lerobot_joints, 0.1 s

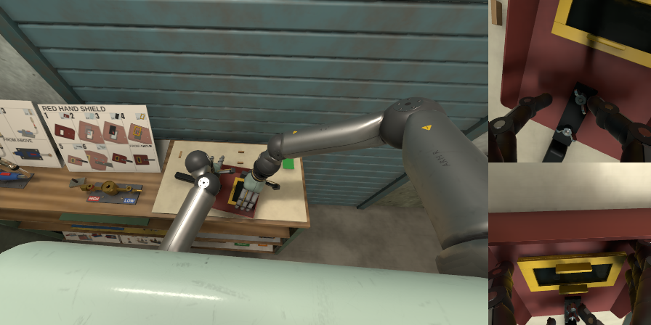R joints 80 14 -123 91 -37 -5 -9, 451 23 35, -1 30 -95, -99 10 5, 126, tips 0 -75 145, 23 73 147, 0 74 147, -23 74 147. L joints -1 -1 -19 106 48 -90 -25, 477 145 51, 23 -10 -97, -97 -9 -22, 40, tips 0 30 145, 23 -102 129, 0 -28 147, -23 -103 129. Torso joints 908. Base. Head 4 57. Camera 122 5 771, 54 4 -84, 8 -100 0
{"right_j1.pos": 80.2, "right_j2.pos": 13.9, "right_j3.pos": -123.4, "right_j4.pos": 91.0, "right_j5.pos": -37.4, "right_j6.pos": -5.0, "right_j7.pos": -9.4, "right_grip.pos": 100, "right_thumb_x.pos": 0.0, "right_thumb_y.pos": -75.2, "right_thumb_z.pos": 145.4, "right_index_x.pos": 23.0, "right_index_y.pos": 73.0, "right_index_z.pos": 146.9, "right_middle_x.pos": 0.0, "right_middle_y.pos": 74.2, "right_middle_z.pos": 146.6, "right_ring_x.pos": -23.0, "right_ring_y.pos": 74.1, "right_ring_z.pos": 146.9, "left_j1.pos": -1.4, "left_j2.pos": -0.5, "left_j3.pos": -19.4, "left_j4.pos": 105.7, "left_j5.pos": 48.2, "left_j6.pos": -90.2, "left_j7.pos": -24.5, "left_grip.pos": 31, "left_thumb_x.pos": 0.0, "left_thumb_y.pos": 29.8, "left_thumb_z.pos": 144.8, "left_index_x.pos": 23.0, "left_index_y.pos": -102.4, "left_index_z.pos": 129.4, "left_middle_x.pos": 0.0, "left_middle_y.pos": -27.5, "left_middle_z.pos": 146.8, "left_ring_x.pos": -23.0, "left_ring_y.pos": -103.0, "left_ring_z.pos": 128.8, "t1.pos": 907.7, "forward.pos": 0.0, "left.pos": 0.0, "turn_left.pos": 0.0, "pan.pos": 4.3, "tilt.pos": 57.4}

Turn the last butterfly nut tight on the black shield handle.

{"right_j1.pos": 79.4, "right_j2.pos": 13.9, "right_j3.pos": -123.9, "right_j4.pos": 90.3, "right_j5.pos": -36.6, "right_j6.pos": -5.4, "right_j7.pos": -10.2, "right_grip.pos": 100, "right_thumb_x.pos": 0.0, "right_thumb_y.pos": -74.1, "right_thumb_z.pos": 145.2, "right_index_x.pos": 23.0, "right_index_y.pos": 64.9, "right_index_z.pos": 149.9, "right_middle_x.pos": 0.0, "right_middle_y.pos": 74.3, "right_middle_z.pos": 146.8, "right_ring_x.pos": -23.0, "right_ring_y.pos": 74.4, "right_ring_z.pos": 146.8, "left_j1.pos": -1.5, "left_j2.pos": -0.7, "left_j3.pos": -18.3, "left_j4.pos": 105.8, "left_j5.pos": 47.8, "left_j6.pos": -90.3, "left_j7.pos": -25.3, "left_grip.pos": 31, "left_thumb_x.pos": 0.0, "left_thumb_y.pos": 29.2, "left_thumb_z.pos": 144.6, "left_index_x.pos": 23.0, "left_index_y.pos": -102.5, "left_index_z.pos": 129.5, "left_middle_x.pos": 0.0, "left_middle_y.pos": -27.6, "left_middle_z.pos": 146.7, "left_ring_x.pos": -23.0, "left_ring_y.pos": -103.0, "left_ring_z.pos": 128.9, "t1.pos": 907.1, "forward.pos": 0.0, "left.pos": 0.0, "turn_left.pos": 0.0, "pan.pos": 4.2, "tilt.pos": 57.3}
